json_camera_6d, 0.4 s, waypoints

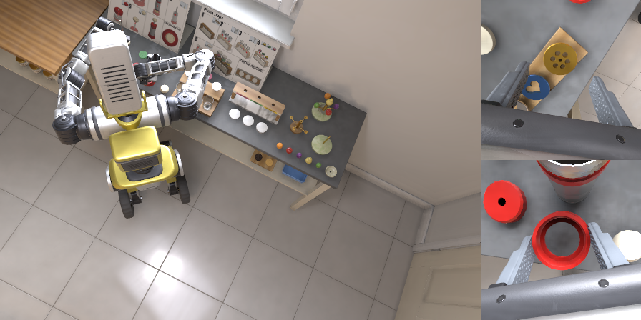R -460 -411 1851, -8 -9 99, 98 15 9, 65. L -625 -527 1832, -13 31 94, -26 90 -34, 75. Base. Camera 1734, 14 -31 -94
{"right": {"position": [-0.460, -0.411, 1.851], "rotation": [0.158, -0.985, -0.072, 0.984, 0.151, 0.094], "gripper": 0.065}, "left": {"position": [-0.625, -0.527, 1.832], "rotation": [0.955, 0.293, 0.040, -0.264, 0.904, -0.335], "gripper": 0.075}, "base": [0.000, 0.000, 0.000]}

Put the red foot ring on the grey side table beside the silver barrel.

{"right": {"position": [-0.463, -0.404, 1.872], "rotation": [0.157, -0.985, -0.072, 0.984, 0.151, 0.093], "gripper": 0.051}, "left": {"position": [-0.625, -0.527, 1.832], "rotation": [0.957, 0.287, 0.041, -0.258, 0.908, -0.331], "gripper": 0.075}, "base": [0.000, 0.000, 0.000]}
